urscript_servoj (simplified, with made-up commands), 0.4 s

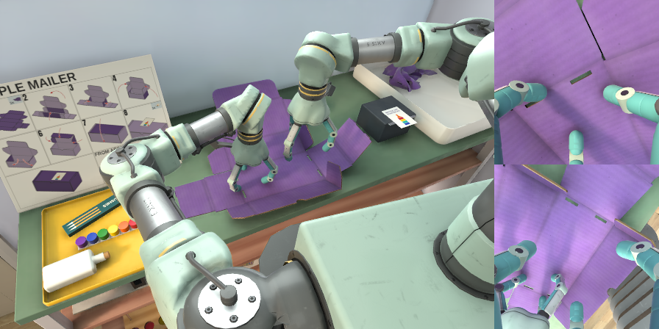R joints 101 21 -99 98 -112 100 41, 485 -59 115, 0 0 -100, -100 -8 0, 100, tips 0 -58 146, 50 29 146, -50 29 146. L joints 74 23 -79 97 -145 118 37, 494 78 12, 1 0 -100, 100 10 1, 68, tips 0 41 141, 39 -22 141, -35 -20 141. Torso joints 316. Base. Camera -54 230 665, 67 -18 -73, -26 -97 0
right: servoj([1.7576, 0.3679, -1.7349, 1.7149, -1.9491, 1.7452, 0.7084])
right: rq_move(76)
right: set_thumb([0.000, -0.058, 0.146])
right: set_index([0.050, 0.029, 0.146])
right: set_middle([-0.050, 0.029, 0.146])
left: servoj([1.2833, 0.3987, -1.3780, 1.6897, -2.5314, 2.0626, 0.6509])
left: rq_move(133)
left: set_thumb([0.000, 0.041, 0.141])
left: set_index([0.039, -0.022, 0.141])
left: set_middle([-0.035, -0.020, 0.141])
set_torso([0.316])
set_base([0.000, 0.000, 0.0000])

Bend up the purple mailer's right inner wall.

right: servoj([1.6019, 0.3406, -1.7902, 1.6920, -2.0550, 1.6256, 0.7764])
right: rq_move(75)
right: set_thumb([0.000, -0.058, 0.147])
right: set_middle([-0.051, 0.029, 0.146])
left: servoj([1.2605, 0.4006, -1.3828, 1.6800, -2.5367, 2.0455, 0.6496])
left: rq_move(159)
left: set_thumb([0.000, 0.039, 0.141])
left: set_index([0.033, -0.019, 0.141])
left: set_middle([-0.033, -0.020, 0.141])
set_base([0.000, 0.000, 0.0003])
